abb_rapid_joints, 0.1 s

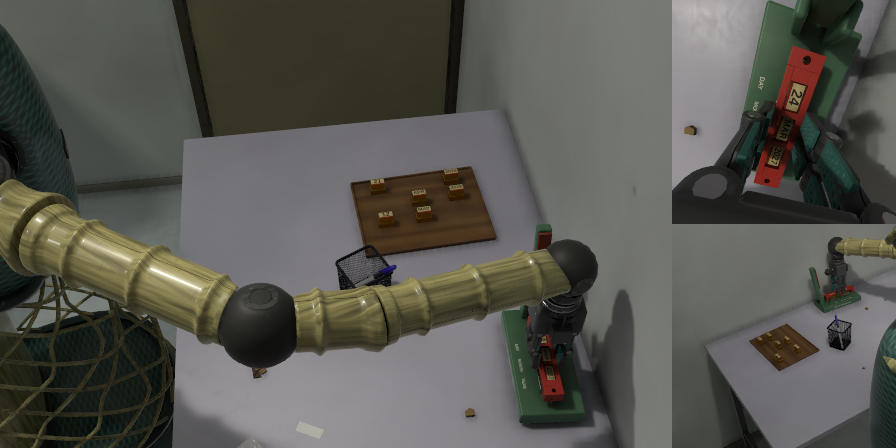R joints 91 52 77 55 -82 -81 -70, 894 -629 76, 0 1 -100, 95 -31 0, 31. Torso joints 585. Base. Camera 334 -1285 1340, 19 63 -75, 94 -34 -5
MoveAbsJ [91.0,52.0,77.4,54.6,-82.3,-80.8,-69.8], vmax, fine, tool0;
g_MoveTo 31.1;
Set_torso [584.8];
Set_base [0.0,0.0,0.0];

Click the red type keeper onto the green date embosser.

MoveAbsJ [90.7,51.8,77.1,54.4,-82.2,-80.2,-69.9], vmax, fine, tool0;
g_MoveTo 21.6;
